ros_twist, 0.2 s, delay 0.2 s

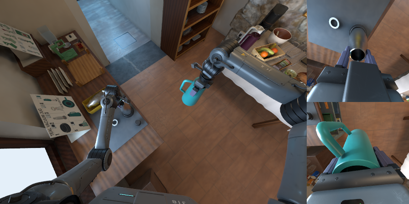R 566 -224 1277, 0 -1 -100, 80 -60 1, 90. L 487 279 1081, 0 0 -100, 88 -48 0, 47. Base. Camera 215 6 1887, 36 4 -93, 11 -99 0

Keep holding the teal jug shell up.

right_twist: {linear: {x: 0.000, y: 0.000, z: 0.000}, angular: {x: 0.00, y: 0.00, z: 0.00}}
right_gripper: {position: 0.080}
left_twist: {linear: {x: 0.002, y: 0.000, z: -0.028}, angular: {x: 0.00, y: 0.00, z: 0.00}}
left_gripper: {position: 0.038}
cmd_vel: {linear: {x: 0.000, y: 0.000}, angular: {z: 0.00}}
